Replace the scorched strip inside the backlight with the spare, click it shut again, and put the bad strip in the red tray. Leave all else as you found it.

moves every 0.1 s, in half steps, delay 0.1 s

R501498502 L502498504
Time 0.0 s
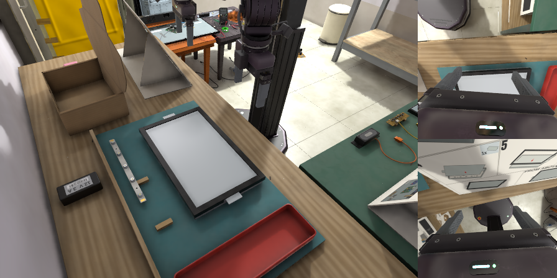C546 R480614494500600500461500592110e516591572 L529607399500600500538500408110e592502412

hold
R502500504 L503498503500502500500
L503500503500504500500e504510498
L502502505501506502500e506514499
L504506509501510502500e511520500
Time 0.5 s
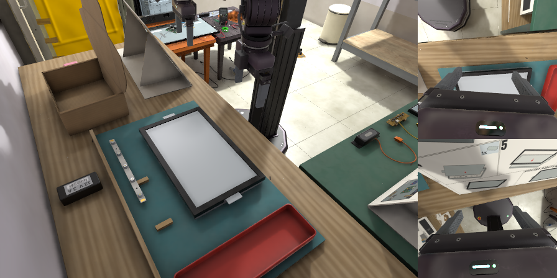C546 R480614494500600500461500592110e516591572 L529608399500600501536501407110e592502412

L503508512503514501500e505524498
L499510513503516503500e505526498
L498512516503518503500e508530499
L494512520503522503500e505534498
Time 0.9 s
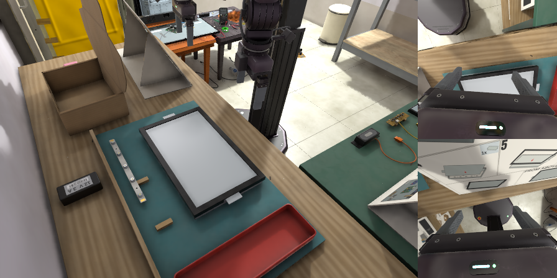C546 R480614494500600500461500592110e516591572 L529610401498600503526503403110e594506412

L491514524505526502500e502536495
L487514525506530504500e498536495
L482514528504532505500e493534494
L477514532502534505500e488536492
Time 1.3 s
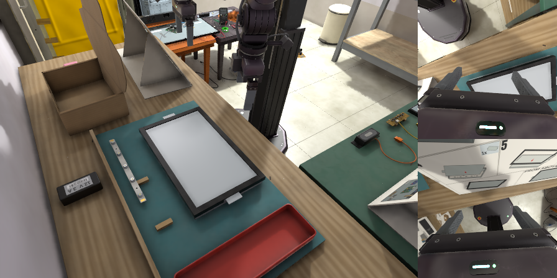C546 R481614494500600500461500592110e516591572 L526614405497600508505508400110e595513412

L473512532502538505500e484536494
L471510533502542504500e479536492
L470506531502542504500e474534492
L467502528500544504500e470528492
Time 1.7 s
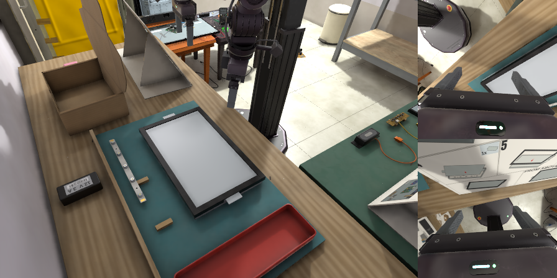C546 R480614494500600500462500592110e516591572 L520617412496599511474509404110e592520410

L468500526497544503500e467518491
L468496521495544502500e465506490
L471492518495542502500e461504491
L472490515495540502500e464500492
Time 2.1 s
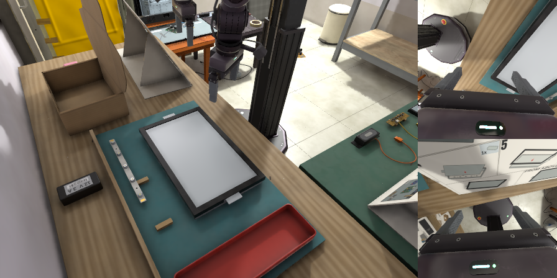C546 R480614494500600500461500592110e516591572 L512617417497600509443506418110e585524409

L476490511494538501500e469500494
L478488505492534501500e467498495
L482490504491530500500e470498496
L485488500493526499500e474494496
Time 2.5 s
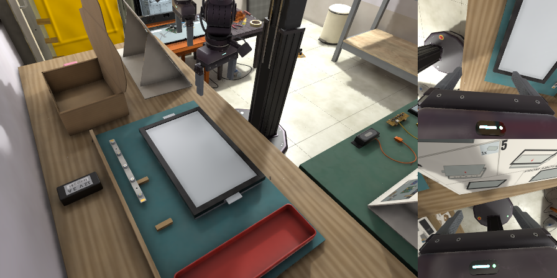C546 R480614494500600500461500592110e516591572 L507615418499600505422502437110e578523407

L487490501496522500500e477492497
L491490500496516500500e484494498
L496492500496510500500e488496499
L498496501497506499500
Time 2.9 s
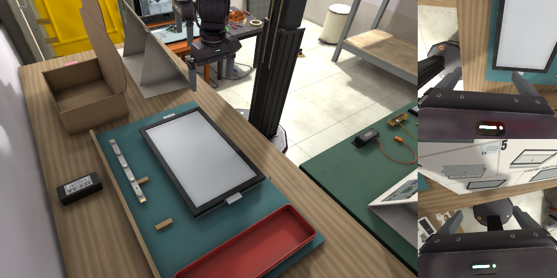C546 R480614494500600500461500592110e516591572 L504613418500600501413500450110e574522407

hold
hold
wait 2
L502496504
L502496505
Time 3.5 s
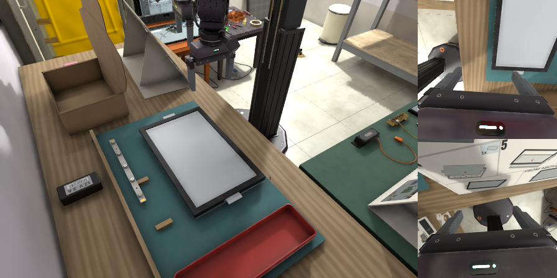C546 R480614494500600500461500592110e516591572 L504613418500600500413501451110e573522407

L502496505
hold
hold
hold
B500504500
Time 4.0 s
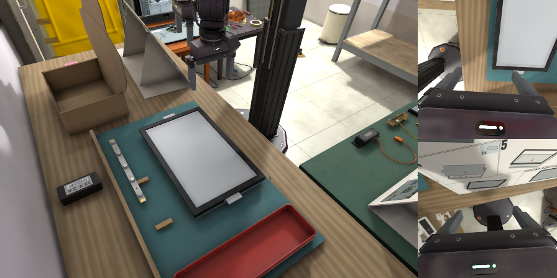C546 R480614494500600500461500592110e516591572 L504612418500600500413501451110e573522407

B501511501
B502519502
B503527502
B504534502
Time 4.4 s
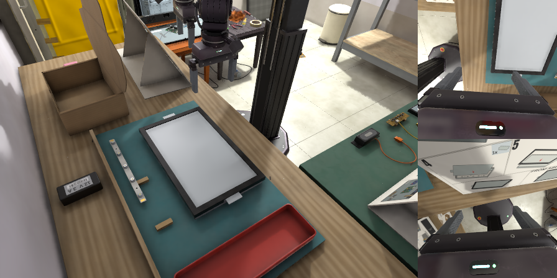C546 R482614489500600500461500592110e517591567 L506612413501600500413500451110e575522402

B504540503
B504545504
B505548504
B505551504
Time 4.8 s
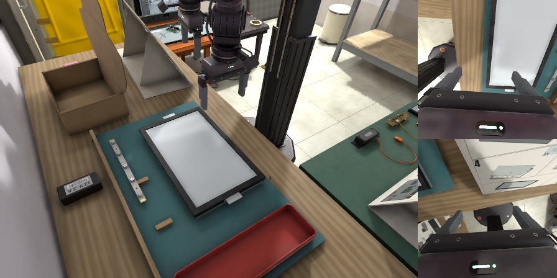C546 R488614470500600500460500592110e522591550 L513612394500600500413501450110e581522386

B505553504
B505554504
B506554504
B506553503
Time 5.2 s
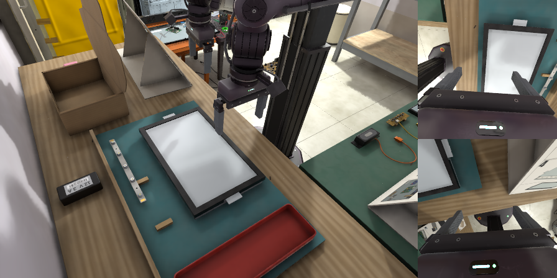C546 R496614446500600500459500591110e529591527 L522612370500600500414501449110e590522363

B505549503
B504545504
L500496506498500501500 B504541504
B504535503
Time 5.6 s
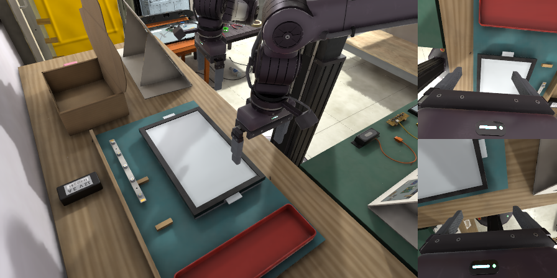C546 R504614424500600500458500591110e536591505 L530613349500600500414501448110e598522342

B503529502
B502522501
B501514501
B501506500
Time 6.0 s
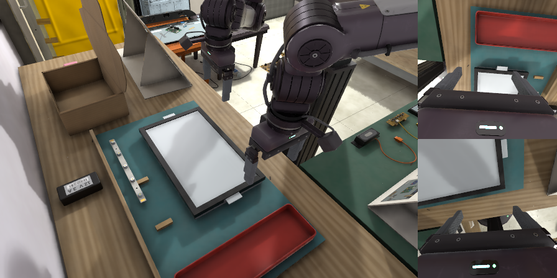C546 R508614412500600500458500591110e540591492 L535613337500600500415500448110e604522330

hold
hold
hold
hold
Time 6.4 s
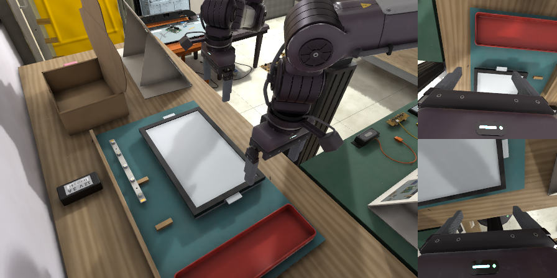C546 R508614412500600500458500591110e541591491 L535612337500600500415500448110e604522328

hold
hold
hold
hold
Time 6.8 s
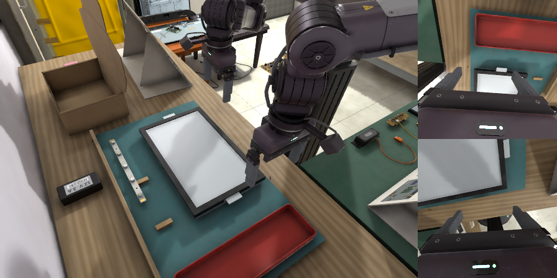C546 R508614412500600500458500591110e540591490 L535613336500600500415500448110e604522328

E494502
E474512
E444525
E419535
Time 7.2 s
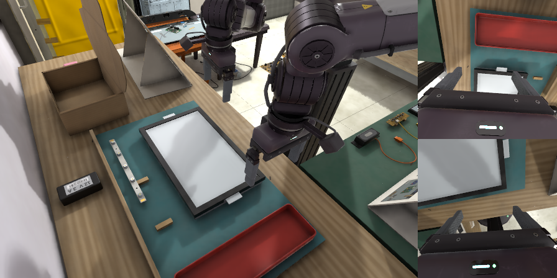C546 R508614412500600500458500591110e540591490 L535612336500600500415500448110e604522328

R501498502 E413538
E428531
hold
hold
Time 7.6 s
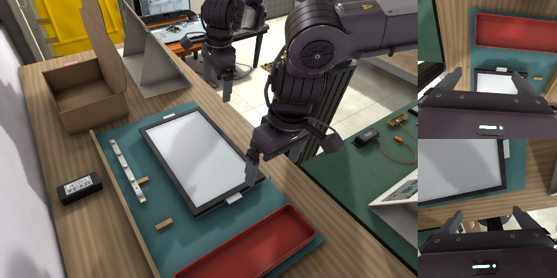C546 R508614412500600500458500591110e540591490 L535612336500600500415500448110e604522328

hold
hold
hold
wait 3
R497496497497498503500
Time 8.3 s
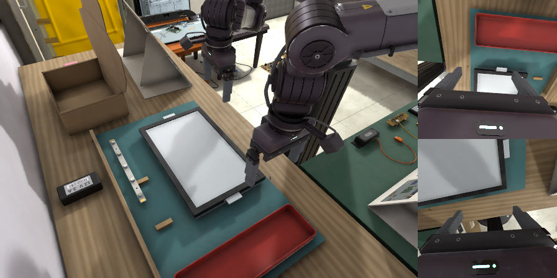C546 R508614412500600500458500591110e540591490 L535612336500600500415500448110e604522328

R488490489495496509500
R478480477492494517500
R470470465488490525500
R467460453483486530500
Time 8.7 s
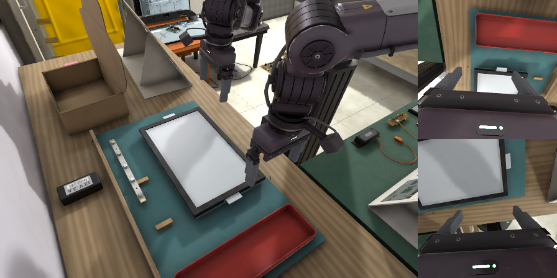C546 R504611407491599495454500589110e537590490 L535612336500600500415500448110e604522328

R465450444479482535500e454488491
R465440435476478538500e447484490
R471432428474472541500e437478491
R481426423472468542500e430470493 L501498501
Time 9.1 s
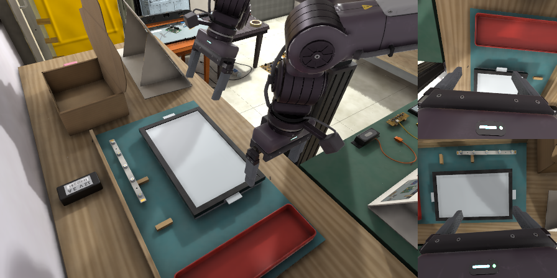C546 R497599393466591476441499581110e526588489 L535612336500600500415500448110e604522328

R495424422472462542500e425462493
R511428426474458541500e421456495
R525438434476454538500e421450498
R536452446482450535500e422442499
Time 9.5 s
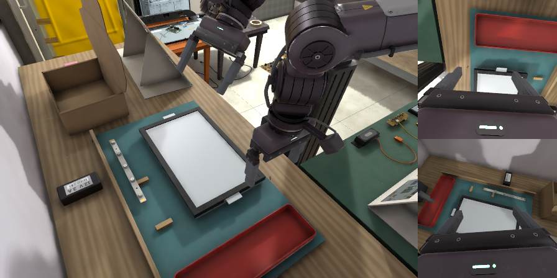C546 R497584376452570447421491561110e509579487 L535613336500600500415500448110e604521328

R545470460491446530500e425434499
R553492475500442527500e431428502
R556518495509440522500e434422507
R555544520519438518500e442420510
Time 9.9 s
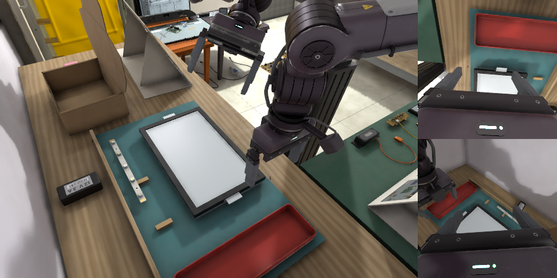C546 R507579368464557426407473524110e492565487 L535613336500600500415500448110e605522328

R546564548532438513500e447416511
R530578574541444508500e455416510
R509580597548454506500e462416512
R488574617552466502500e471420514
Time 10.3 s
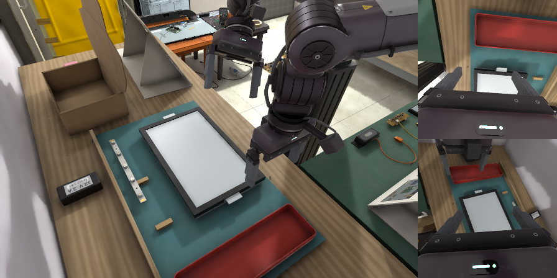C546 R515594379490573433410465475110e480546490 L535613336500600500415500448110e605522328

R473560627554476500500e477420514
R463546632554484500500e481428515
R458532629551490498500e489434512
R459518619547496497500e491438513
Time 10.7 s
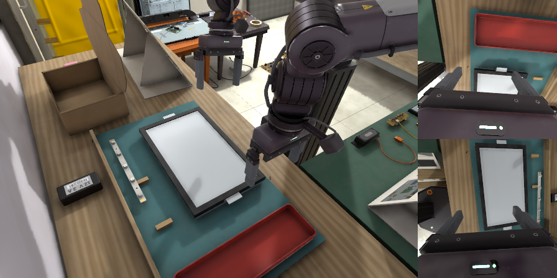C546 R508607407499594466417480449110e475529494 L535613336500600500415500448110e605522328

R464506605540502498500e496448507
R470498592534504498500e497462506
R479496573525504499500e499472504 Le496500499
R485496552518504501500e499482504
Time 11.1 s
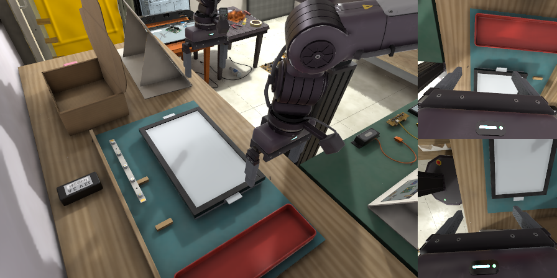C546 R500608428500600493416496446110e473518498 L535613336500600500415500448110e605521328

R491496530511502499500e501486496
R498498511e501496496
hold
hold
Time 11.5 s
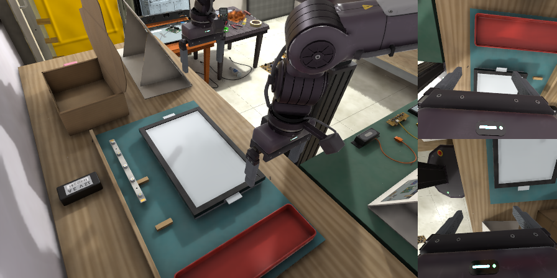C546 R498608434500600500415500447110e473515499 L535613336500600500415500448110e605521328

hold
R502498504
hold
R503502494500502500460 L496500510500500500460
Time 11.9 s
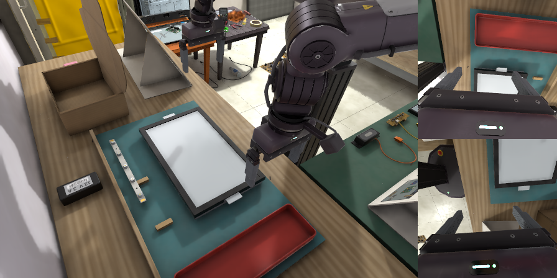C546 R498608434500600500415500447110e473515499 L535612336500600500415500448110e605522328

R507512477500502500460e504488463 L487506520500500500460
R513524453500500500460e509492437 L473512532500500500460
R515534427500500500460e517510413 L458518549
R522540414500500500460e524526405 L450522560
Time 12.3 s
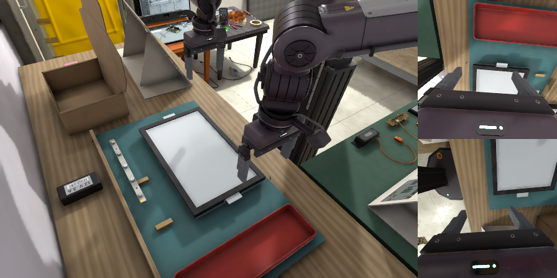C546 R500612426500600500415500448086e474514491 L531615342500600500415500448103e600522328

R523542410499500501460 L446524565499500501460
R521538421499500501469 L449524565499500501472
R517526443 L449520565
R513516465 L454520559500500500500
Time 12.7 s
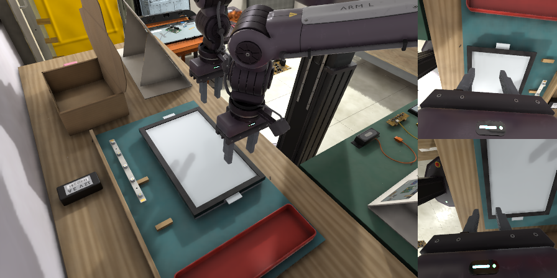C546 R504621407500600501415500448033e481520471 L518620355500600500415500448053e585527329

R505506486 L465514547
L479508529
L492502512
hold
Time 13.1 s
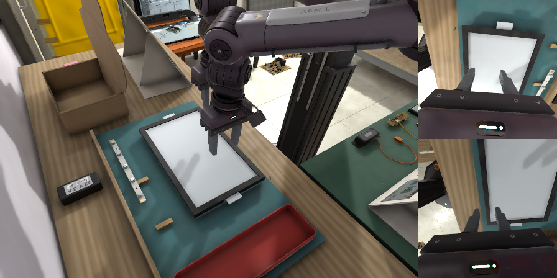C546 R505622403500600500415500448033e484522466 L511624363500600500415500448053e574530332

hold
hold
hold
R500498506
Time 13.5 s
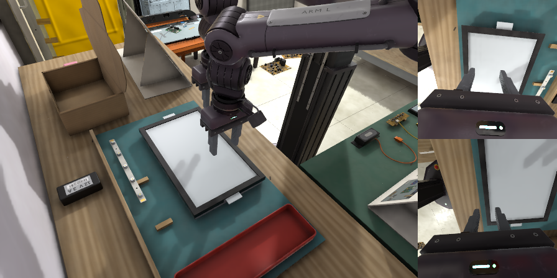C546 R506622403500600500415500448033e484522466 L512624363500600500415500448053e574530332

R502498507
L502498504
hold
R500498503
R500500503 L501500501
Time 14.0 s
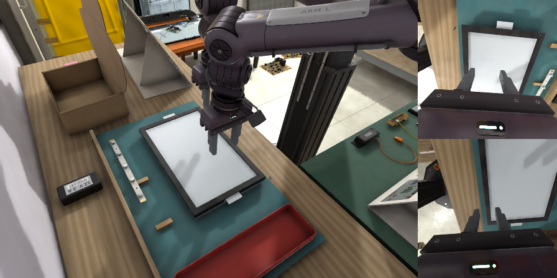C546 R506622404500600500415500448033e483522467 L511623363500600500415500448053e573530332

R500510503 L501510501
R501524501 L501524501
R501542501 L503540503
R501554501 L501550501
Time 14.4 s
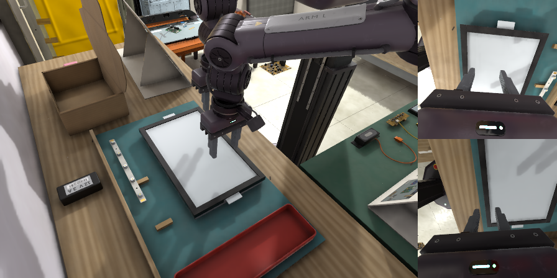C546 R505626403500600500415500448033e484524466 L511628363500600500415500448053e573532332

R501552501 L501550501
R500544503 L501542501e488512508
R502532504 L503530503
R502524504 L503522503
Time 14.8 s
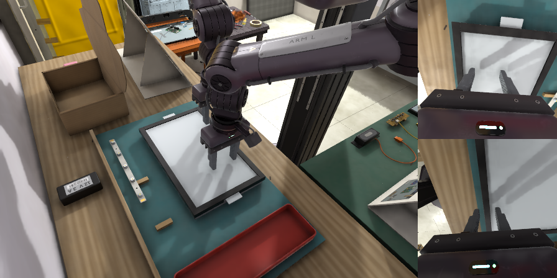C546 R505637403500600500415500448033e486531465 L512638363500600500415500448053e571536334

R503516503 L502514504
R500508500 L501508501
L501510501
hold
